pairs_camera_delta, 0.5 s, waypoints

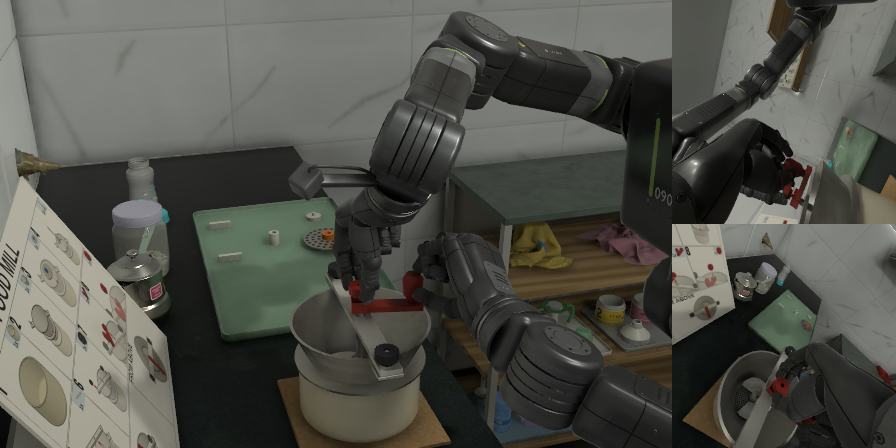R 28 69 855, 1 91 41, -32 -38 87, 19, tips 15 30 124, 24 65 125, 6 64 125, -10 42 56, -22 42 51. L 101 64 844, -60 13 79, -22 92 -32, 14, tips 15 -32 124, 23 -61 125, 6 -61 125, -10 -40 65, -21 -39 59. Base. Camera 589, -1 -91 -41

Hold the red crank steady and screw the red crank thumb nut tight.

R: position x=+0 y=+0 z=+1 rotation rx=-0.3 ry=-17.7 rz=-7.8 grip=+9 thumb thumb_x=-1 thumb_y=-6 thumb_z=+0 index index_x=+0 index_y=+5 index_z=+0 middle middle_x=+0 middle_y=+5 middle_z=+0 ring ring_x=+0 ring_y=+0 ring_z=+1 little little_x=+1 little_y=-1 little_z=+1 | L: position x=+0 y=+0 z=+0 grip=+1 thumb thumb_x=-1 thumb_y=+0 thumb_z=+0 index index_x=+0 index_y=+0 index_z=+0 middle middle_x=+0 middle_y=+0 middle_z=+0 ring ring_x=+0 ring_y=+0 ring_z=+0 little little_x=+0 little_y=+0 little_z=+1 | base forward=+0 left=+0 turn_left=+0.0
